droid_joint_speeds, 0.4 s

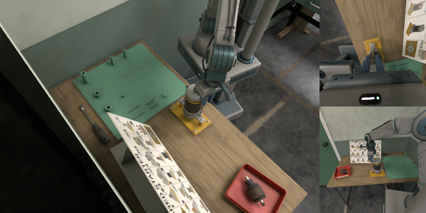R joints -51 14 2 101 -1 64 140, 335 372 184, 0 0 -100, 100 7 0, 15. Torso joints 423. Camera 701 711 910, -24 -46 -86, -90 44 1

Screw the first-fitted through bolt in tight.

[0.17, -0.02, 0.21, 0.04, -0.06, -0.01, -1.49, 1.00, 0.000]
